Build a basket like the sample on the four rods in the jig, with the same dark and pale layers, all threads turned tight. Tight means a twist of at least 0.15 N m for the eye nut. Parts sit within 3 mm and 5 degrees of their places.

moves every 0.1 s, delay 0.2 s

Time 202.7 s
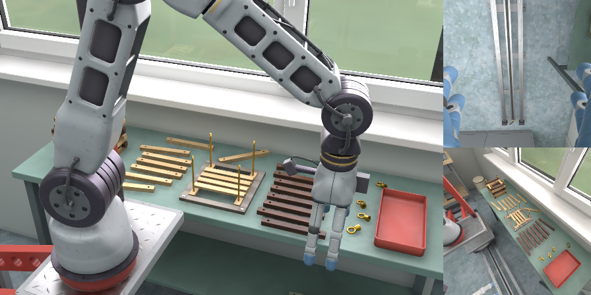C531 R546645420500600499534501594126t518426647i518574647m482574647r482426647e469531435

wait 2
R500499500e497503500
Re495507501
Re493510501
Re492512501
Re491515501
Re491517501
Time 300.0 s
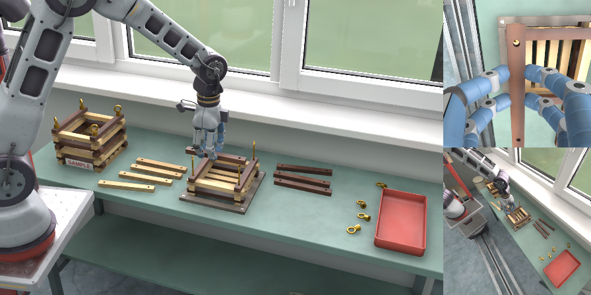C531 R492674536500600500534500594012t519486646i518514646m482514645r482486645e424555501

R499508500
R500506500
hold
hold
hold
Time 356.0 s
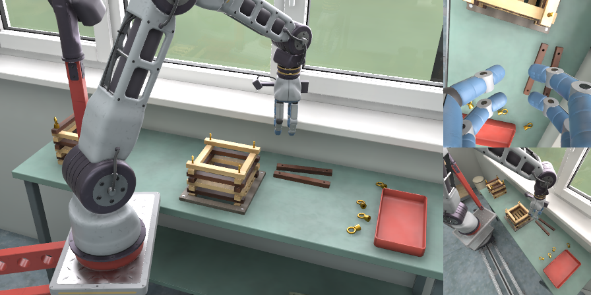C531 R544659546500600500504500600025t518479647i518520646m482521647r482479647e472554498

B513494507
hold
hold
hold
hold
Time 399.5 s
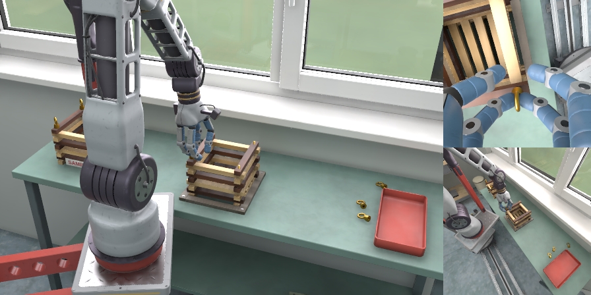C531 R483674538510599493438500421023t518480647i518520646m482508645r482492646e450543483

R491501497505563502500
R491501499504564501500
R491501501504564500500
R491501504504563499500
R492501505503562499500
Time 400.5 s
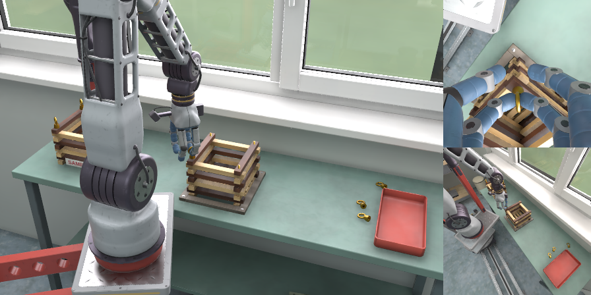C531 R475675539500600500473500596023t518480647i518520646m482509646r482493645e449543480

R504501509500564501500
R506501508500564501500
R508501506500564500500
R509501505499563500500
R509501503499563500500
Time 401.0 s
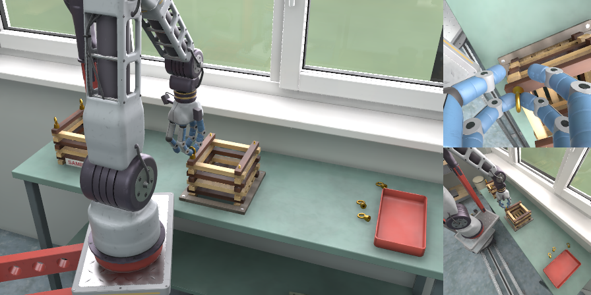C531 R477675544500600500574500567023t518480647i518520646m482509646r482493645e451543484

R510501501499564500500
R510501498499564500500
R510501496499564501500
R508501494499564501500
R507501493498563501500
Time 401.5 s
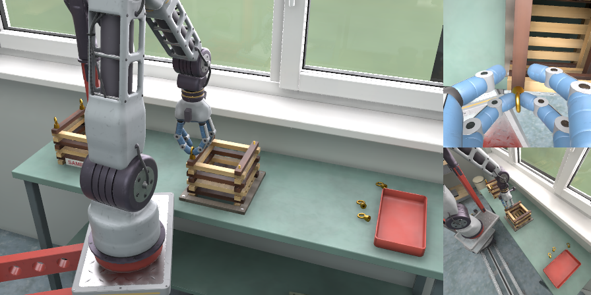C531 R482675545500600499593500463023t518480647i518520646m482509646r482493645e453544487

R505501491499563502500
R503501490499564502500
R501501489499564502500
R499501490499561502500
R498501493500541501500
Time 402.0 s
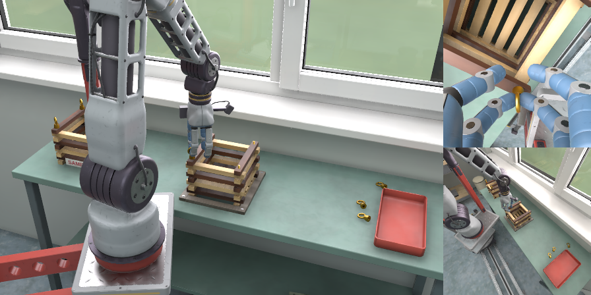C531 R485675541496600500508500400023t518480647i518520646m482509646r482493645e454544486

R499500497500518500500
hold
hold
Rt500502500i500499500m500502501r500497501
R500500501500496500500t500505500i500496500
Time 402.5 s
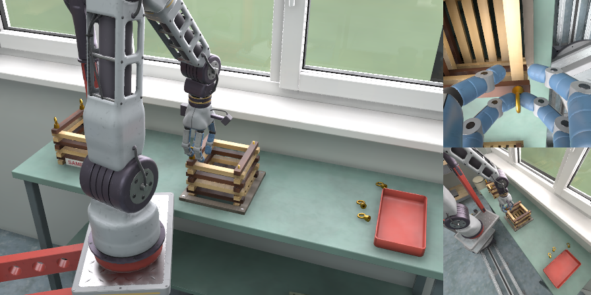C531 R484675539496600502461500408023t518480647i518520646m482509646r482493645e453543483

R500498504500475500500t500503499i500496499m500498499r500501500
R500496508500452499500t500503500i500496500m500506501r500493501
R499493510500439498500
R498492510501437498500m500506501
R496491509501437498500
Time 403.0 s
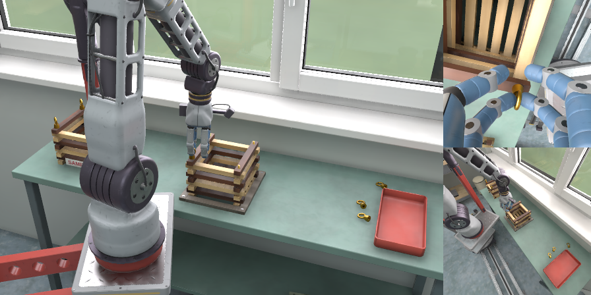C531 R484674541496600500504500400015t518484646i518516646m482511646r482490646e453544484

R494492508501437498500
R492495506502436499500
R491497505502436500500
R490499502501437500500
R490500500501437499500
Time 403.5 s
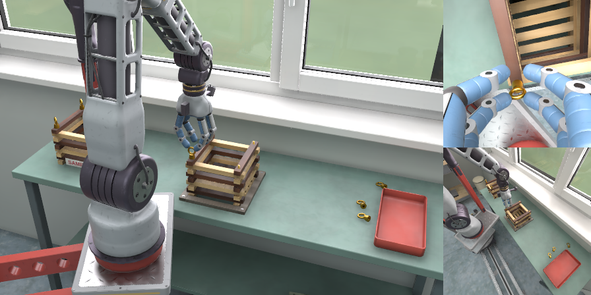C531 R482670545500600499591500459014t518485647i518515646m482515647r482485646e451543484

R490500498501437500500
R491500496500436500500
R492500494500436500500
R494500492500436500500
R495500491500437500500
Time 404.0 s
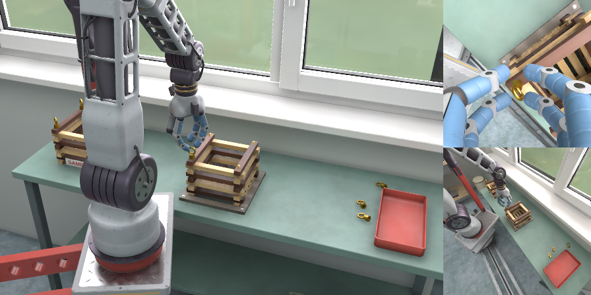C531 R477670544500600500577500564014t518485647i518515646m482515647r482485646e449543481

R497500491500437500500
R500500491500437500500
R502500490500436500500
R504500491500437500500
R506499492500439501500
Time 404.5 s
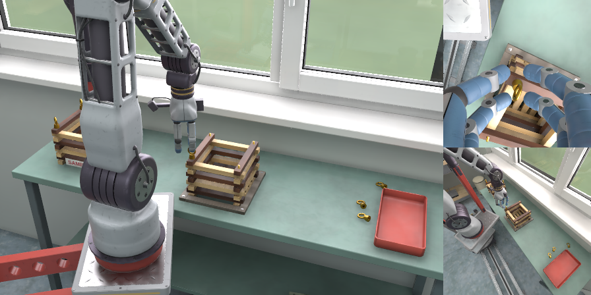C531 R475670540500600500477500597014t518485647i518515646m482515647r482485646e448543477

R507500494498438501500
R509500496497437501500
R509500498495436501500
R510499500495437500500
R509502502495437499500
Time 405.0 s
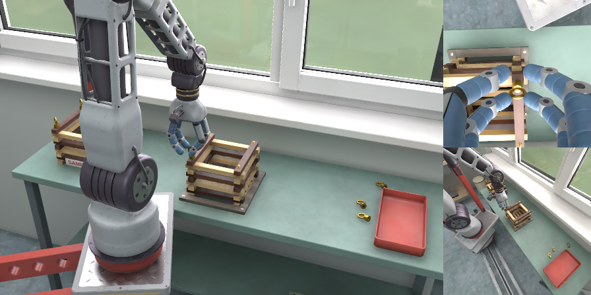C531 R479670536499600497403500525014t518485647i518515646m482515647r482485646e448543477

R508506504496436498500
R506510506497436497500
R505512506497439496500
R504509505498459497500
hold
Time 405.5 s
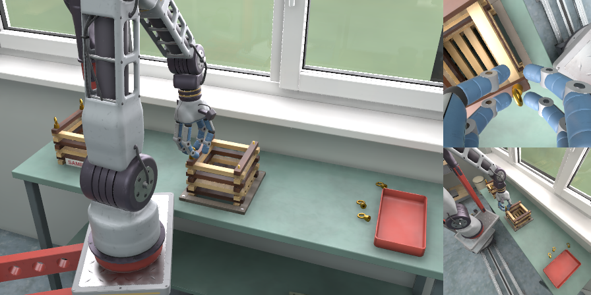C531 R483673538509599492435500424014t518485647i518515646m482515647r482485646e450543482

R500500500501497500500
hold
R500500499500500500500
Rt500495500i500505500m500487496r500512496
R500500500
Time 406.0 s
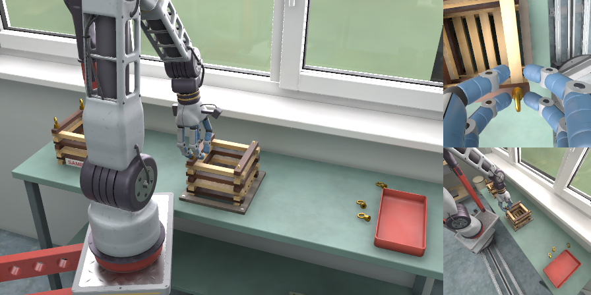C531 R484674539512599494457500410014t518485647i518515646m482515647r482485646e450543483

Rr500511497
Rm500493497r500508498
Rm500488495r500513496
Rm500485493r500514495
Rm500484492r500515493
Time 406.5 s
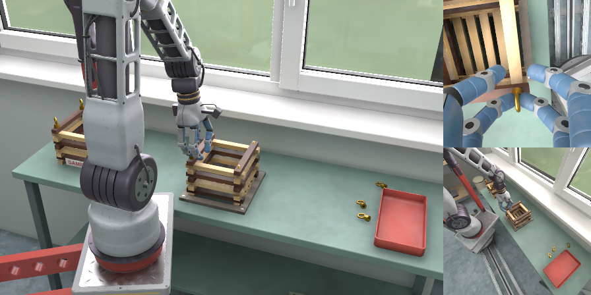C531 R484674539512599494457500410023t518480647i518520646m482508645r482492645e450543483

Rr500517491
hold
hold
R498501497501525502500
R496501494502550503500
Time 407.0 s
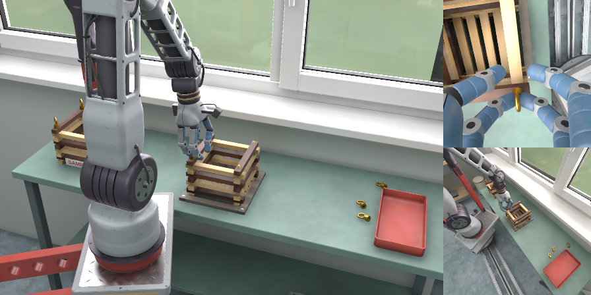C531 R484674539512599494457500410024t518480647i518520646m482509646r482493646e450543483

R493501494503563503500
R492501495504564503500
R491501497504564502500
R491501499504564501500
R490501502504563500500
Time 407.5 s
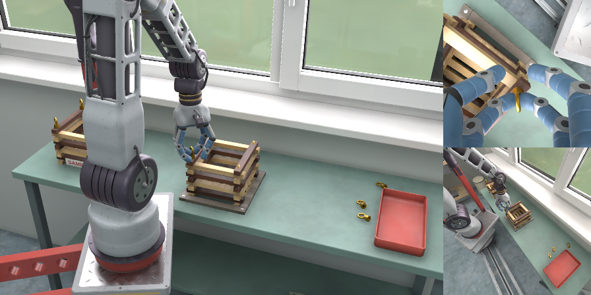C531 R481674536502600493403500476024t518480647i518520646m482509646r482493645e451543483

R491501504504563499500
R492501506503563499500
R493501508502562499500
R495501510501562499500
R497501511500563500500
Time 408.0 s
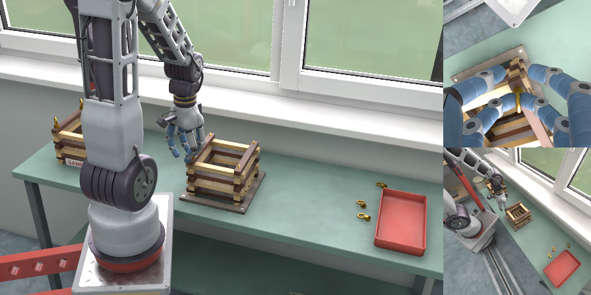C531 R476675537500600499435500576024t518480647i518520646m482509646r482493645e449543480

R500501511500564500500
R502501510500564501500
R504501510500563500500
R506501509500563500500
R508501507500564500500
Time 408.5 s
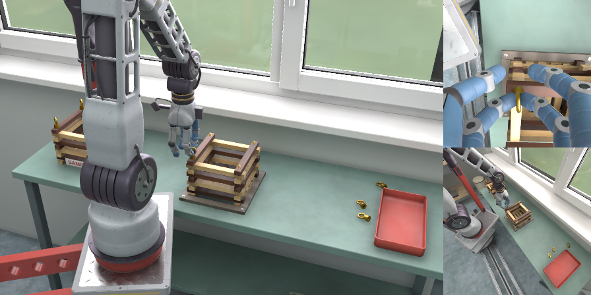C531 R475675542500600500538500593024t518480647i518520646m482509646r482493645e450543483

R509501505500564501500
R510501503500564500500
R510501500500563500500
R510501498499563500500
R510501496498564501500
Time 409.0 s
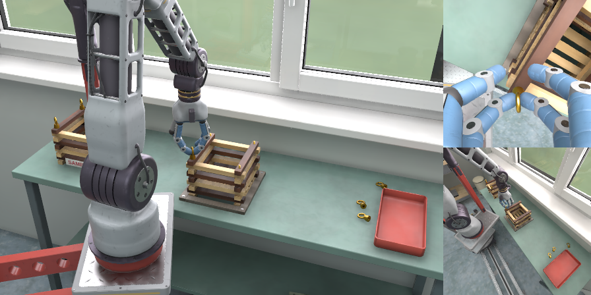C531 R479675546500600500600500507024t518480647i518520646m482509646r482493645e452544486

R508501494498564501500
R507501492498564502500
R505501490499564502500
R503501490499564502500
R500501489499563502500
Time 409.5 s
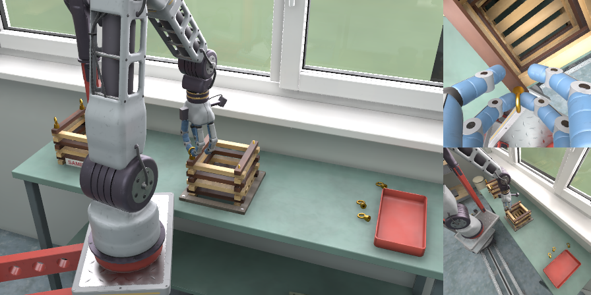C531 R484675543497600499550500414024t518480647i518520646m482509646r482493645e454544487

R499501489499561502500
R499501492500542501500
hold
hold
hold
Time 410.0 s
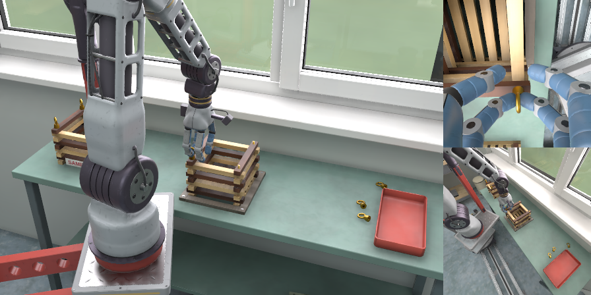C531 R484675539495600502462500408024t518480647i518520646m482509646r482493645e453544483

Rt500503500i500497500m500502501r500497501
R499500501500496500500t500505500i500495500
R499498504500475500500t500501500i500499500m500501501r500498501
R500496508499452499500t500502500i500497500m500506501r500493501
R500493510500439498500
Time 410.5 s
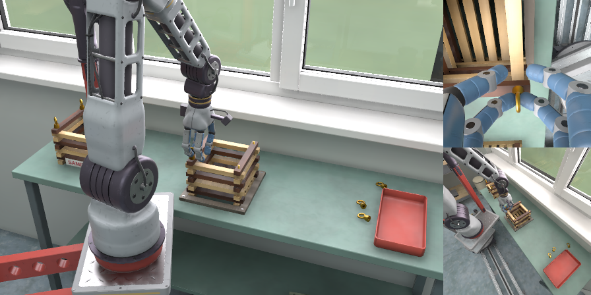C531 R484675539495600502465500406017t518484647i518517646m482510646r482492646e453543483

R498491510501437498500t500502500
R495491509501437498500
R494492509501436498500
R492495506502436498500
R491497504502437499500
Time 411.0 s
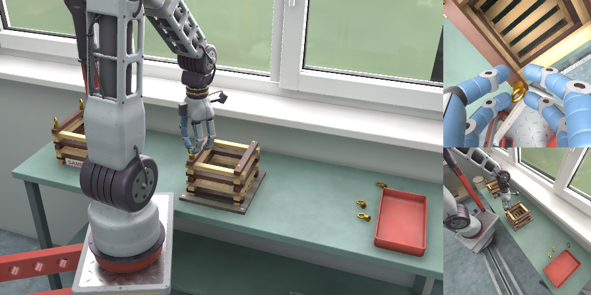C531 R483672544498600498565500424014t518485647i518515646m482515647r482485647e452544484

R490499502501437500500
R490500500501437500500
R490500498501436500500
R491500496501436500500
R493500495500436500500
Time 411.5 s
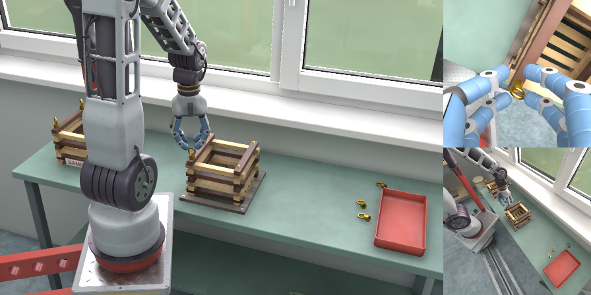C531 R478670545500600500597500524014t518485647i518515646m482516647r482485647e450543482

R494500492500437500500
R495500491500437500500
R497500490500437500500
R500500491500436500500
R502500490500436500500
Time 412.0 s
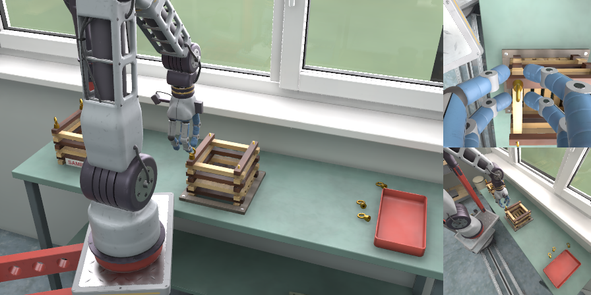C531 R475670542500600500521500598014t518485647i518515646m482516647r482485647e448543479

R504500491500438500500
R506500492500439500500
R508500494498438501500
R509499496497437501500
R509499499496436501500
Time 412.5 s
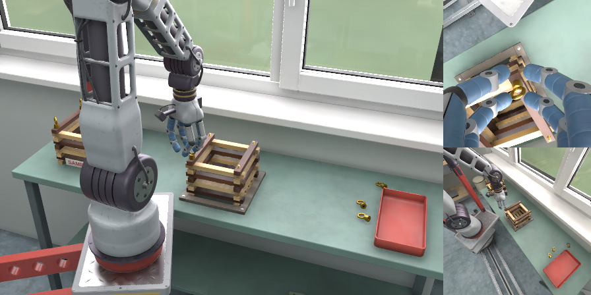C531 R477670537499600500423500564014t518485647i518515646m482516647r482485647e447543476

R509499500495436500500
R509503502495436499500
R508506504496437498500
R507510505497437497500
R505512506497439496500
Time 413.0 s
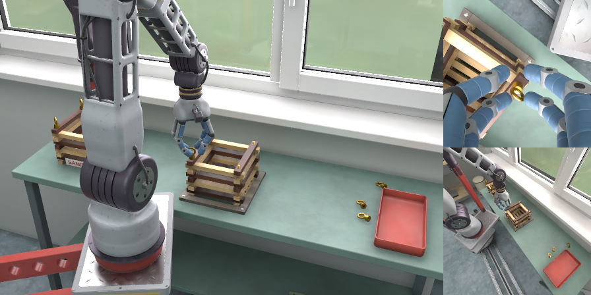C531 R482671537503600492409500459014t518485647i518515646m482516647r482485647e449543480

R503509505498459497500
R501504502499482499500
hold
R500500500
hold
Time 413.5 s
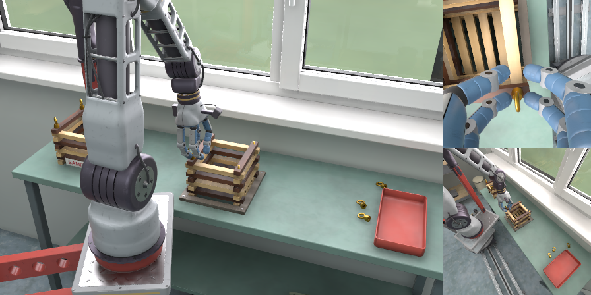C531 R484674539512599493457499410014t518485647i518515646m482516647r482485647e450543484

Rt500495500i500505500m500487496r500512496
hold
Rt500496500i500504500
Rm500493497r500507498
Rm500488495r500512496
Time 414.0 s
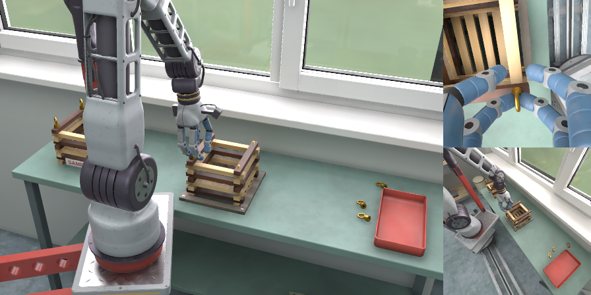C531 R484674539512599493457499410022t518481647i518519646m482508645r482492645e450543484

Rm500485493r500514495
Rm500484492r500515494
Rr500516491
Rr500517491
hold
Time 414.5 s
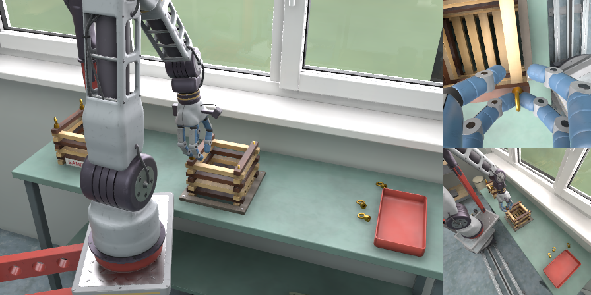C531 R484674539512599494457499410023t518480647i518519646m482508646r482492646e450543483

hold
R498501497501525501500
R496501494502549502500
R494501493503563503500
R492501495504564503500
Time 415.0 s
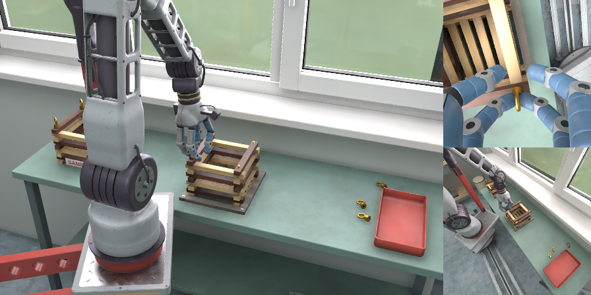C531 R483674538510599492439500421023t518480647i518519646m482508646r482492645e450543484

R491501497504564502500
R490501499504563501500
R490501501504563500500
R491501503504563499500
R492501506503562499500
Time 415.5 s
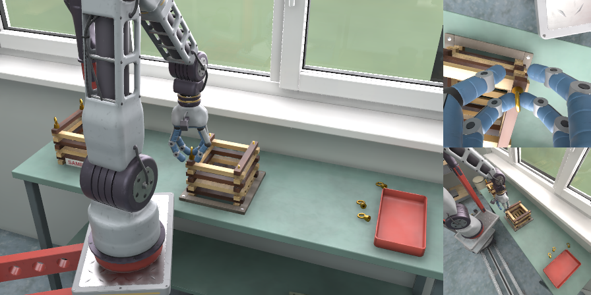C531 R479675536499600496402500520023t518480647i518519646m482508646r482492645e450543482

R493501508502561499500
R495501509501562500500
R497501510500563500500
R500501511500564500500
R502501511500563500500
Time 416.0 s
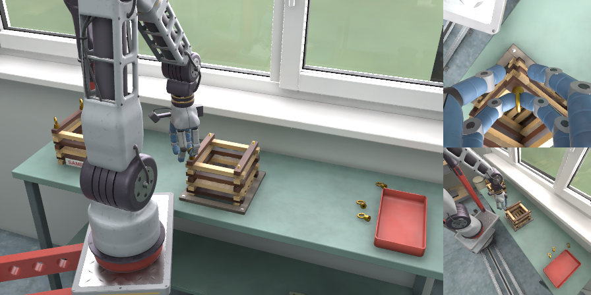C531 R475675539500600500472500596023t518480647i518519646m482509646r482493645e449543480

R504501510500563501500
R506501509500564501500
R508501507500564500500
R509501505500564500500
R510501503500563500500
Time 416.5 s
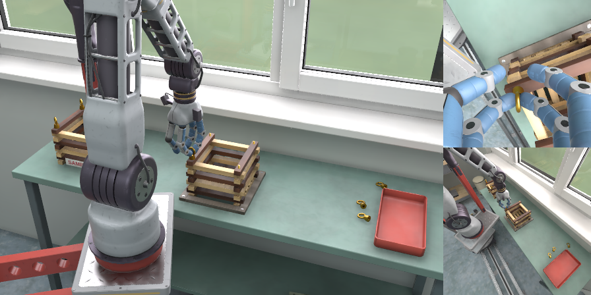C531 R476675544500600500574500567023t518480647i518519646m482509646r482493645e451544484

R510501501500564500500
R510501498499564500500
R510501496498564501500
R509501494498563502500
R507501492498563502500
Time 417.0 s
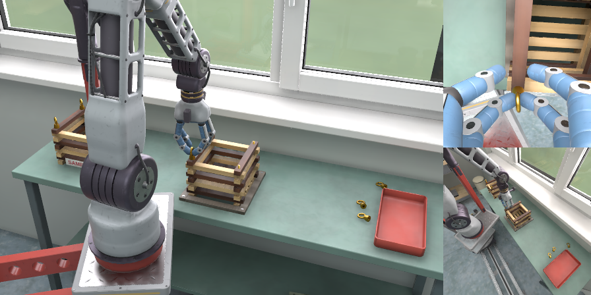C531 R481675545500600499593500463023t518480647i518519646m482509646r482493645e453544487

R505501491499564501500
R503501490499564502500
R501501489499564502500
R499501489499561502500
R499501493500541501500
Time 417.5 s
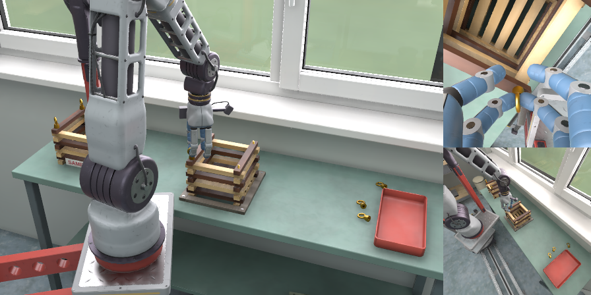C531 R484675541496600500508500400023t518480647i518519646m482509646r482493645e454544486

R499501497500518501500
hold
hold
R499500500t500502500i500499500m500502501r500497501
R499500501500496500500t500505500i500496500
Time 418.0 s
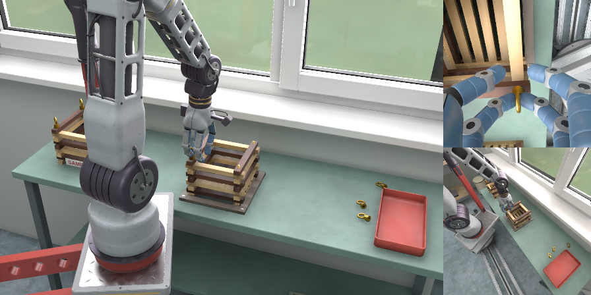C531 R484675539495600502461500408023t518480647i518519646m482509646r482493645e453544483

R500498504500477501500t500504499i500495499m500497499r500502500
R502497507500457502500t500503500i500496500m500506501r500493501
R501494509500446502500i500498500
R499492509500444502500
R497491509500443503500m500503500
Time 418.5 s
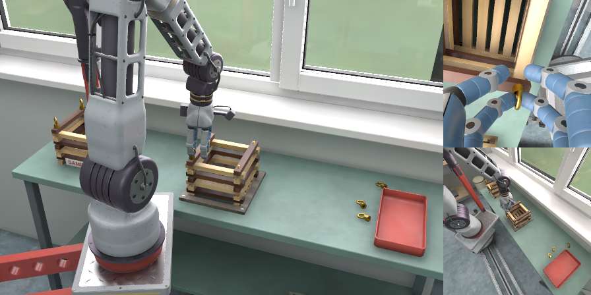C531 R484675541493600500499499400014t518485646i518515646m482510646r482490646e454544485

R495494508499443503500
R494496507498443502500
R492498507498444501500
R491500505498444501500
R490500502498444501500
